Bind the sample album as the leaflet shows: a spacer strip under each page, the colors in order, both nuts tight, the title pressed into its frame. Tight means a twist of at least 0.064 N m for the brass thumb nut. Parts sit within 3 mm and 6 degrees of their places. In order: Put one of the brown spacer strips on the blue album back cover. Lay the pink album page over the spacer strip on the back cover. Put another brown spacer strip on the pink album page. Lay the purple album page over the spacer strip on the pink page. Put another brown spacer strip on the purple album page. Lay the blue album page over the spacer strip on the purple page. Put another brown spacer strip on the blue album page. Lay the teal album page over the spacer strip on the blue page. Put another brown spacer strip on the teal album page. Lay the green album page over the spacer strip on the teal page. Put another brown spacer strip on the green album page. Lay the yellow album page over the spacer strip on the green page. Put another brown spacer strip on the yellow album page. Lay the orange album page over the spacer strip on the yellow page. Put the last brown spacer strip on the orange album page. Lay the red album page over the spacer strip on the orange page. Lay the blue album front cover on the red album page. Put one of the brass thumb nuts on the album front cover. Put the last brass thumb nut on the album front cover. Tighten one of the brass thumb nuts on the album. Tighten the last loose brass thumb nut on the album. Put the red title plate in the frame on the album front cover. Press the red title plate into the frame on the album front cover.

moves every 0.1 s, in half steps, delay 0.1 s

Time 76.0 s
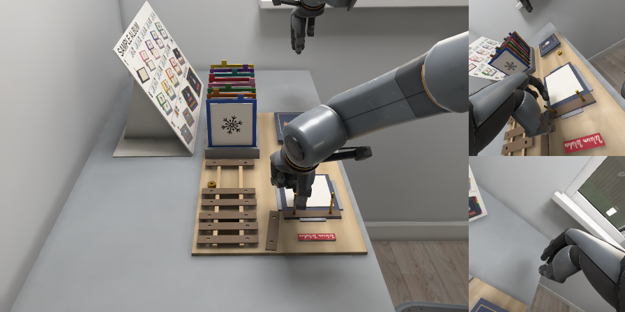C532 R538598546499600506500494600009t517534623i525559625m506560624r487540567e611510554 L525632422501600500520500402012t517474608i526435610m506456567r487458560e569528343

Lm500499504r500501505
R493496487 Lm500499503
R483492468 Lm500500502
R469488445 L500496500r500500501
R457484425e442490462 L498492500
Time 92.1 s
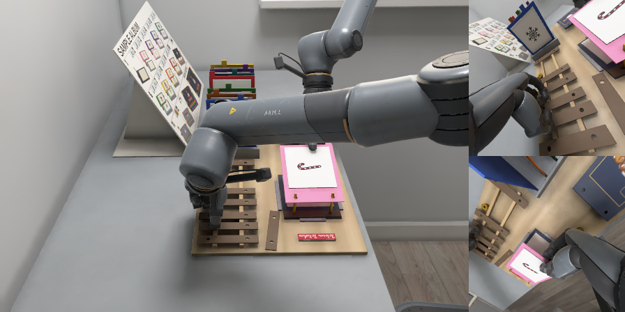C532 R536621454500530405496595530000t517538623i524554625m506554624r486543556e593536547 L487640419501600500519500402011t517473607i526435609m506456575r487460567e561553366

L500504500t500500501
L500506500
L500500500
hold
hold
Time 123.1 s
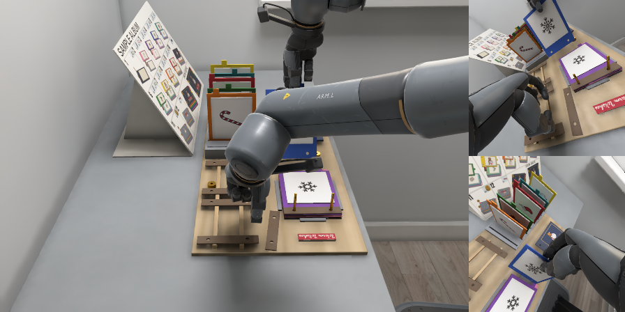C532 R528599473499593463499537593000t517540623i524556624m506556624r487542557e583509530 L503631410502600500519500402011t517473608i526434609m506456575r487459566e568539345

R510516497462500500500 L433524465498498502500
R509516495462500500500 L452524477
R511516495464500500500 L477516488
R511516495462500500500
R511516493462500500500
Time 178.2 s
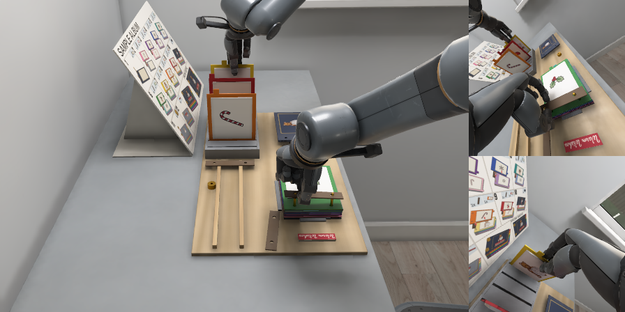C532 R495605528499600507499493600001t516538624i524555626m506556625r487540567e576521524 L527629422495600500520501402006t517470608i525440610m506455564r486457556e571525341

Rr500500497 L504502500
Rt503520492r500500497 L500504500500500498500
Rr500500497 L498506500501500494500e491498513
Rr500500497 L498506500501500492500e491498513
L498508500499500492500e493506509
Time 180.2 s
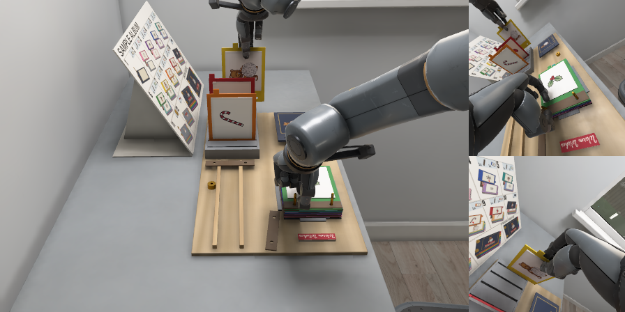C532 R505594528499600507499493600000t516539624i524555625m506555624r487542556e582511530 L527631422502600500520499402010t517473608i525438609m506455564r486457556e569527343

R606504488492500499500 L500482500m500502507r500503506
R581508472480500498500 L498478498500496500500t500499500m500501508r500502507
R545512456470502497500 L497476494500488500500m500500506r500501505
R519514448464502498500 L491484489500478500500t500499499m500499504r500500504
R512516445460500498500 L487498489500470500500r500500503e509494489
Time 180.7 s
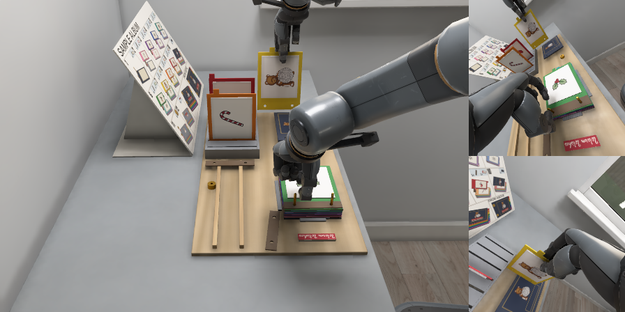C532 R526596520499600490499510600000t516539624i524555625m506555624r487542556e595506543 L526626422502600500526499403012t517474608i526435609m506456573r487460564e570523342

R510514445460500498500 L489504491500466500500
R510514445462500500500 L493504489502464500500m500500501
R510514445462500500500 L491504487502464500500
R510514445460500500500e511508511 L487506485500464502500
R509516447460500500500 L485504486500464502500
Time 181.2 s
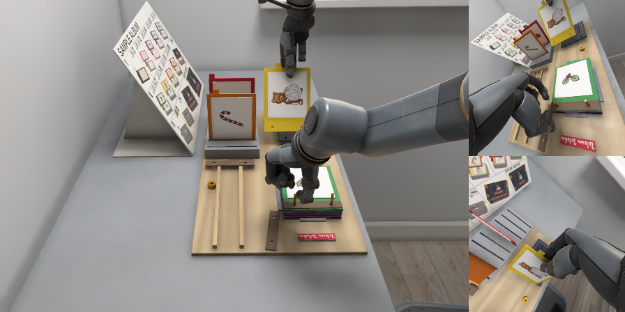C532 R528600504500590456500544590000t516539624i524555625m506555624r487542556e599508547 L524627418503600500555499416011t517473607i526435609m506456575r487460566e575529335

R507516446462500500500 L487504487502464500500
R509518447462500500500 L489504487502464500500
R510518445462500500500 L489504487500464502500
R510518445462500500500 L487504487500464502500
R510516445460500500500 L489506489500464500500
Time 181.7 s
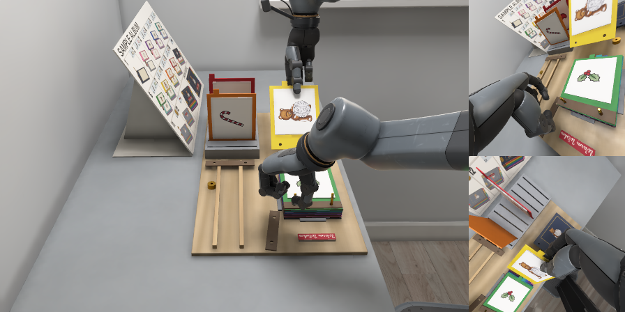C532 R531604488500568427500573568000t516539624i524555625m506555624r487542556e601513550 L520628415502600500579499439011t517473607i526435609m506456575r487460566e580540330

R509518447460500500500 L489506489500464500500
R509520447462500500500 L489504489500464502500e500514502
R510520443462500500500 L489504487500464502500
R510522441462500500500e488536499 L489504487500464500500
R508526442470500501500 L489506487500464500500
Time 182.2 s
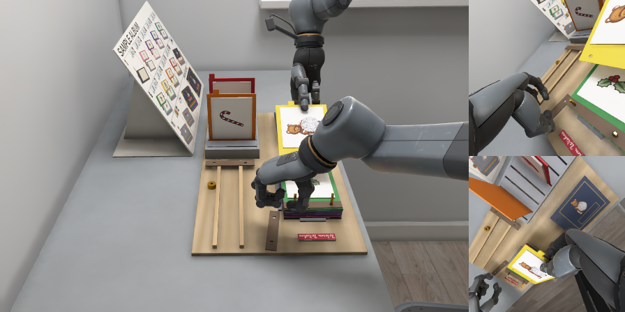C532 R534608472501538407500593538000t516539624i524555625m506555624r487542556e600521551 L517629411501600501595499470011t517473607i526435609m506456575r487460566e581545330

R505530448478502500500 L487506489500464500500
R505532454488500499500 L487506489500464500500
R502534460 L489510487498466500500
R501524472 L493526491498474500500
L496546496500486500500
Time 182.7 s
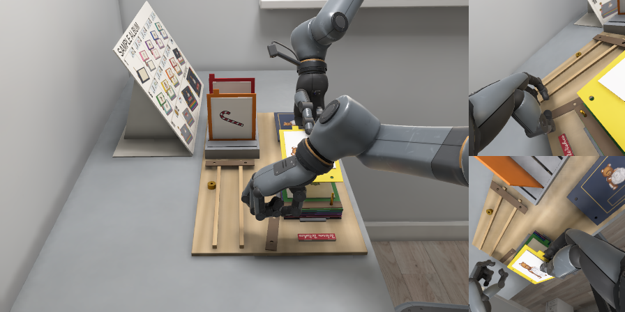C532 R535616459501525403501597525000t516539624i524555625m506555624r487542556e594530548 L514631408501600500600499502011t517473607i526435609m506456575r487460566e579550333

L500540498
L502516500
hold
hold
hold
R500500500498500500500
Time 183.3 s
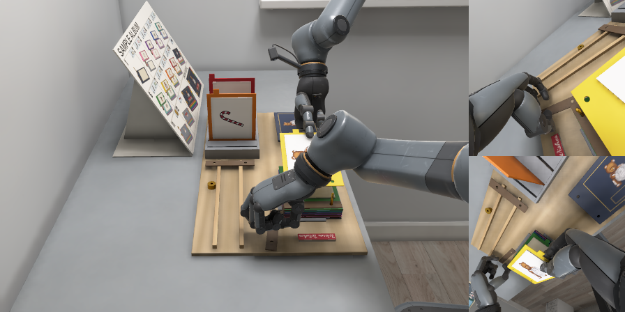C532 R535616458501525403501597525000t516539624i524555625m506555624r487542556e593530548 L514638408501600501600499506011t517473607i526435609m506456575r487460567e579555335

L500500500
hold
hold
R500500498 L500502500e496492502
R501502494 L500506500e496496504
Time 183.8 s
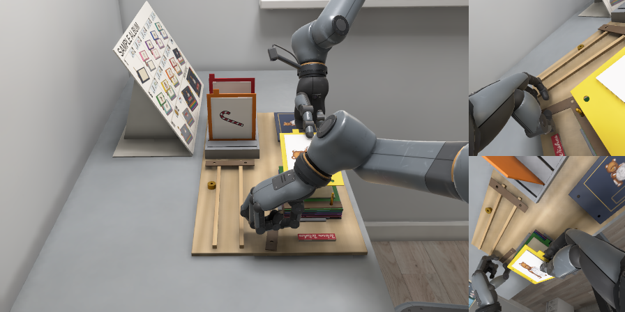C532 R535616458501524403501597524000t516539624i524555625m506555624r487542556e594531548 L514638408501600500600499506011t517473607i526435609m506456575r487460567e579555335

R499504492 L500508500
R499506490 L502510500
R499506490 L502510500
R499504492 L502510498
R499504492 L502508498
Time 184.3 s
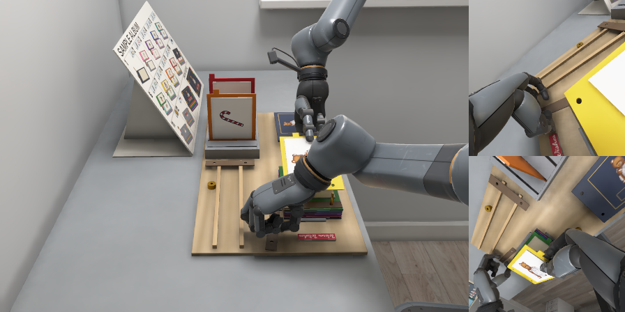C532 R535617456501524403501597524000t516539624i524555625m506555624r487542556e592531546 L514640408501600501600499506011t517473607i526435609m506456575r487460567e578555336

R501504490
R501506490 L500502500
Rt504519493i499487495m500493497r500501500
R500506500
R500506502
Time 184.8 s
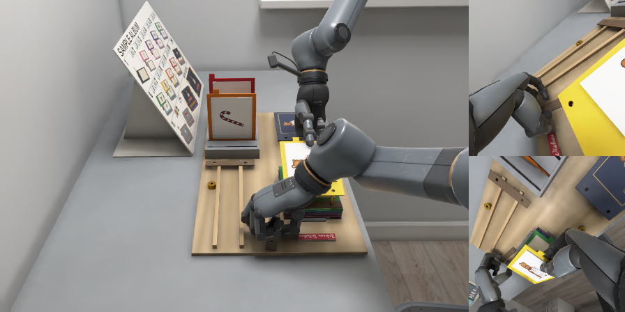C532 R535619454501524403501597524000t516539624i524555625m506555624r486542556e591532545 L514641407501600501600499506011t517473607i526435609m506456575r487460567e578556336

R500506500
R502502500
R504502500
hold
R500502498
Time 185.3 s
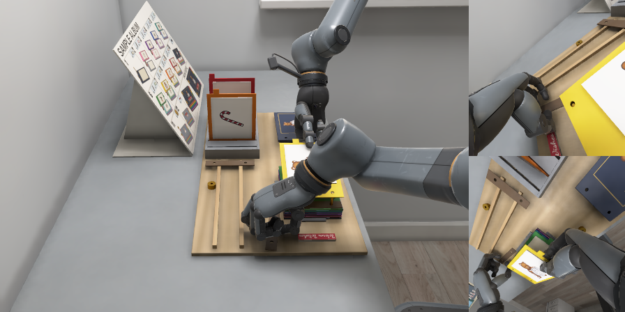C532 R535620454501524403501597524000t516539624i524555625m506555624r486543556e591533545 L514641407501600501600499506011t517473607i526435609m506456575r487460567e578556336

R498502498
R498504500
R500502502
R502502502
R502502500
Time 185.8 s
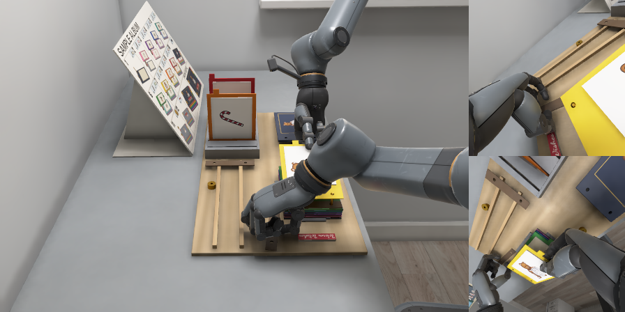C532 R535621454501524403501597524000t516539624i524555625m506555624r486543556e590533545 L514641407501600501600499506011t517473607i526435609m506456575r487460567e578556336

R502504498
R500506498 L500502500
R498506500 L500506500
R498502500
L502504500
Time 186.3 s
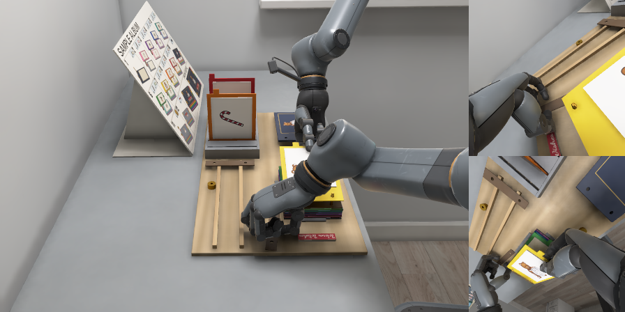C532 R535622454501524403501597524000t516539624i524555625m506555624r486543556e590534545 L514642407501600500600499506011t517473607i526435609m506456575r487460567e578556336

hold
L500502500
L500502500
L500504500
hold
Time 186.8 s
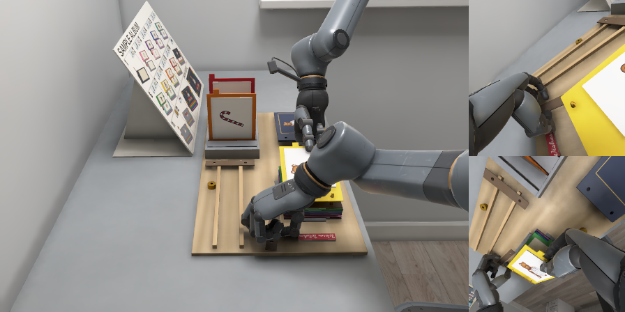C532 R535622454501524403501597524000t516539624i524555625m506555624r486543556e590534545 L514643407501600500600499506011t517473607i526435609m506456575r487460567e578557336

L502504500i500499500
L500500500
hold
hold
hold
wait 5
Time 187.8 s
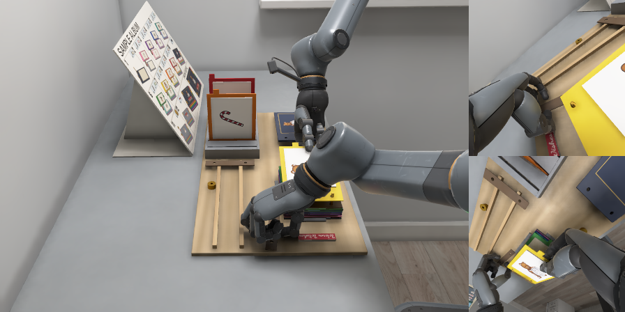C532 R535622454501524403501597524000t516539624i524555625m506555624r486543556e590534545 L514643407501600501600499506011t517473607i526435609m506456575r487460567e578557336

Li500499501
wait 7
Lt500499500i500501500
Lt500495500i500505500
hold
L502500500i500505500
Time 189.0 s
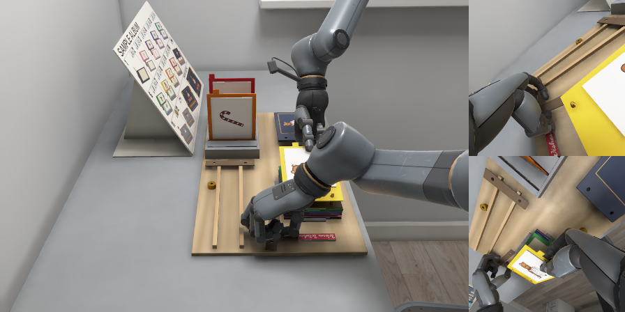C532 R535622454501524403501597524000t516539624i524555625m506555624r486543556e590534545 L514643407501600501600499506010t517472607i526435609m506456575r487460567e578557336

Li500505500
Lt500502500i500502499
Lt500500499i500503498m500500498r500500498
Lt501498498i500503497m500500497r500500497
L500502500t501496498i500504498
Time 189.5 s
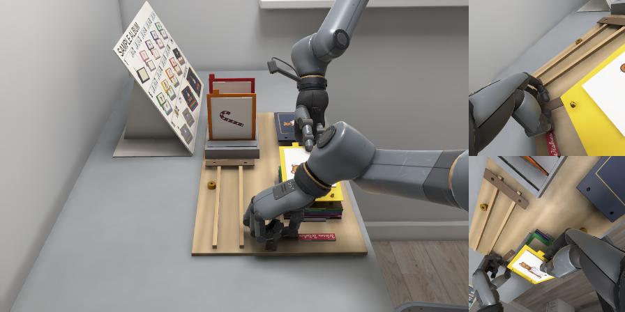C532 R535622454501524403501597524000t516539624i524555625m506555624r486543556e590534545 L514643407501600501600499506006t517470607i525440609m506456575r487460566e578557336

Li500504499m500500497r500500497
Lm500500497r500500497
Lm500500497
L500502500m500500497r500500497
hold
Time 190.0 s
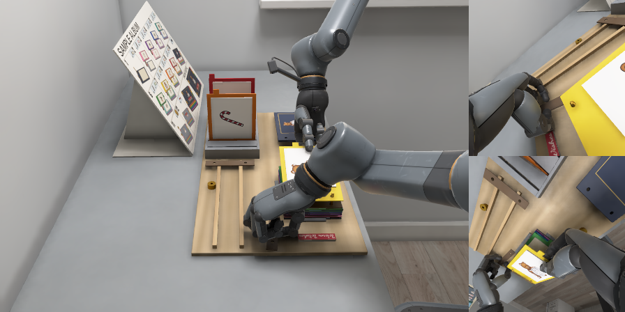C532 R535622454501524403501597524000t516539624i524555625m506555624r486543556e590534545 L514643407501600501600499506006t517470607i525440609m506456570r487459561e578557336

Lt500496499m500500497r500499497
hold
hold
R500510500 L500498500t501494498i500505498m500500498r500499499
R500518500t502515495i499490497m500495498 L500494500t501491497i499508496
